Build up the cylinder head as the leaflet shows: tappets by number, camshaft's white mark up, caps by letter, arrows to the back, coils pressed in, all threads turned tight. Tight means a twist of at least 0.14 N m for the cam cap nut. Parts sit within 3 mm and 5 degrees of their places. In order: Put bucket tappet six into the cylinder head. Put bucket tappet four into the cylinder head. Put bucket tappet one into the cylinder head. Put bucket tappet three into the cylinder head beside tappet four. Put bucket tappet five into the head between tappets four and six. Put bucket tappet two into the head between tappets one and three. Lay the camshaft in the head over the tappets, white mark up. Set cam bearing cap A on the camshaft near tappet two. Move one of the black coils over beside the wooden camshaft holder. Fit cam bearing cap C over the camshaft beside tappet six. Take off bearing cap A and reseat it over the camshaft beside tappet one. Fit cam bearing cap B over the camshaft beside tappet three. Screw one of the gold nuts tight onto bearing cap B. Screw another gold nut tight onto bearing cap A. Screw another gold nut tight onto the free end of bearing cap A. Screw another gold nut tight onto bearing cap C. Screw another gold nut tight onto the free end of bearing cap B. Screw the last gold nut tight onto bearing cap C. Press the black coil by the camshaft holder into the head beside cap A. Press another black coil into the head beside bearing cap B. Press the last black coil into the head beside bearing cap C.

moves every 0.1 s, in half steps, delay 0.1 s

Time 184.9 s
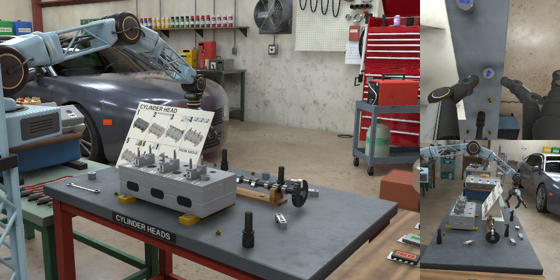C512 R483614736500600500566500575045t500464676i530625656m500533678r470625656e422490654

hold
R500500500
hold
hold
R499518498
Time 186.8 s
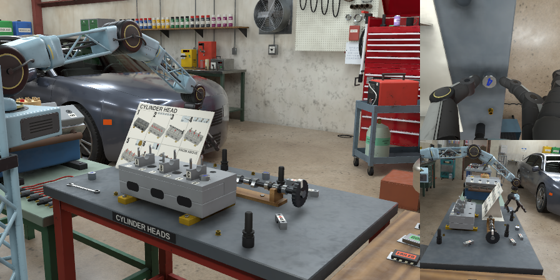C512 R483624736501600500566500575039t500468676i530625656m500530678r470625656e423496655

Rt500504500m500496500
Rt500504500m500496500
Rt500504500m500496500
Rt500504500m500496500
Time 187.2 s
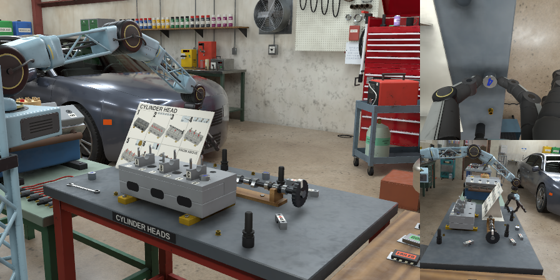C512 R483624736501600500566500575029t500473676i530625656m500525678r470625656e423496655

Rt500503499i500499501m500494498r500499501
Rt500512496i500495505m500481493r500495505
Rt500520492i500493506m500469486r500493506
R499498498t500523491i500493506m500467485r500493506
R499492498t500523491i500492506m500466485r500492506
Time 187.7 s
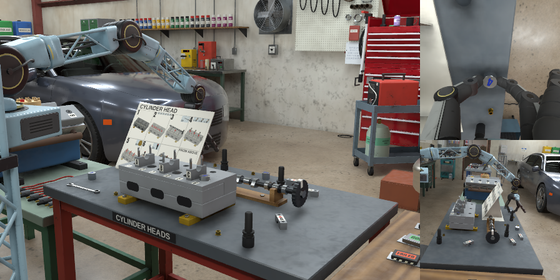C512 R483624736501600500566500575024t500475675i530620661m500523677r470620661e423496655

R500486500i500492506r500492506
R500482500i500492506r500492506
R500470500i500492505m500466484r500492505
R500448500i500492505r500492505
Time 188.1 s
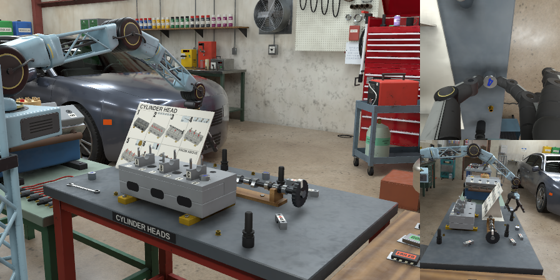C512 R483622735500600500566500575024t500475675i530612667m500523677r470612667e422494655

R500420496i500492505r500492505
R498396490i500492504r500492504
R500382489
R500378489
